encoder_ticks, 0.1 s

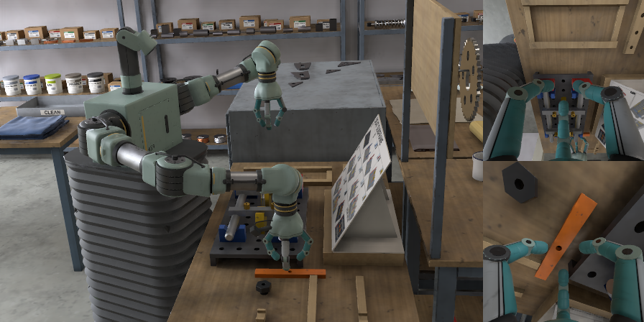R joints 85 22 -92 55 -123 102 72, 640 -196 38, 0 0 -100, -34 94 0, 54, tips 0 -35 136, 30 17 137, -30 17 137. L joints 109 61 -81 124 -117 133 68, 365 290 255, 0 0 -100, 64 76 0, 35, tips 0 26 147, 22 -13 147, -23 -13 147. Torso joints 274. Base. Camera 1242 -1465 867, -46 81 -35, 88 47 -7
3014,2294,1004,2673,644,3204,2864,54,0,-35,136,30,17,137,-30,17,137,3288,2744,1127,3463,720,3562,2819,35,0,26,147,22,-13,147,-23,-13,147,274,0,0,2048

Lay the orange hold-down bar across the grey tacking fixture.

3003,2281,1006,2646,643,3188,2858,54,0,-35,136,30,18,137,-31,17,137,3375,2843,1081,3462,698,3642,2672,36,0,26,147,21,-13,147,-22,-12,147,274,0,0,2048
